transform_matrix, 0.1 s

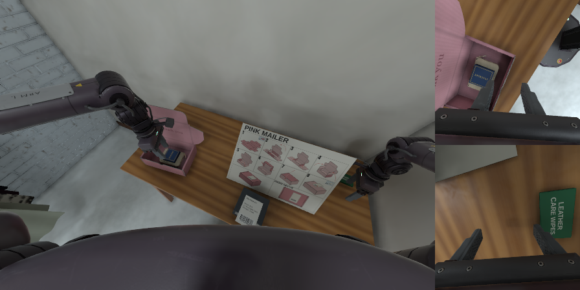R 335 -597 59, -14 4 -99, 83 -54 -14, 88. L 443 217 216, -1 -14 -99, -100 0 1, 46. Base. Head 0 55. Camera 127 -2 711, 57 0 -82, 0 -100 0
right matrix: 0.543 0.829 -0.136 0.335 0.839 -0.543 0.043 -0.597 -0.038 -0.137 -0.990 0.059; gripper: 0.088
left matrix: 0.003 -1.000 -0.007 0.443 -0.990 -0.002 -0.138 0.217 0.138 0.008 -0.990 0.216; gripper: 0.046
base: 0.000 0.000 0.000
head: 0.001 0.960

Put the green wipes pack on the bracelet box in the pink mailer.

right matrix: 0.512 0.857 -0.055 0.382 0.859 -0.512 0.014 -0.623 -0.016 -0.054 -0.998 0.049
left matrix: 0.003 -1.000 -0.008 0.443 -0.990 -0.002 -0.140 0.217 0.140 0.008 -0.990 0.216
head: -0.001 0.959
